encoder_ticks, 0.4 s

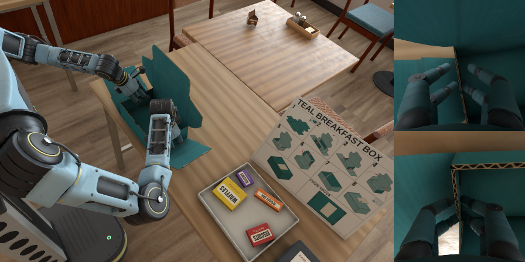R joints 38 31 -58 98 38 -86 -37, 482 -123 39, 21 1 -98, 0 100 1, 0, tips 19 -8 131, 19 7 126, -19 11 132, -19 -5 124. L joints 26 35 -52 110 19 -74 136, 499 115 64, 53 -10 -85, -17 -98 0, 28, tips 18 22 131, 19 -22 131, -19 -9 127, -19 10 127. Torso joints 732. Base. Camera 122 -582 899, 44 41 -80, 78 -61 11
2476,2396,1384,3160,2475,1067,1627,0,19,-8,131,19,7,126,-19,11,132,-19,-5,124,2344,2441,1452,3300,2261,1204,3597,28,18,22,131,19,-22,131,-19,-9,127,-19,10,127,732,0,0,2048

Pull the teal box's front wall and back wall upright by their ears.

2462,2406,1374,3180,2439,1088,1644,0,19,-3,128,19,2,124,-19,4,129,-19,-2,123,2303,2595,1648,3462,2520,1197,3624,29,18,23,131,19,-22,131,-19,-18,129,-19,17,129,731,0,0,2048
